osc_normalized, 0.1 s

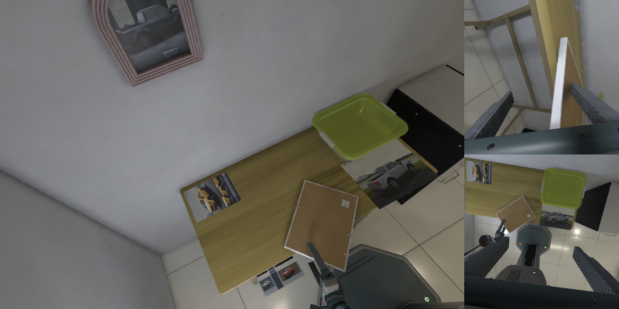R 437 -66 1611, 0 0 -100, 0 -100 0, 128. L 313 301 721, 88 -19 -43, 43 -8 90, 115. Camera 236 566 1787, 53 -15 -83, -43 -89 -11

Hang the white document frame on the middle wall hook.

[0.001, 0.003, 0.000, 0.000, 0.000, 0.000, -1.00, 0.008, -0.010, 0.012, -0.029, -0.037, -0.102, -0.65]
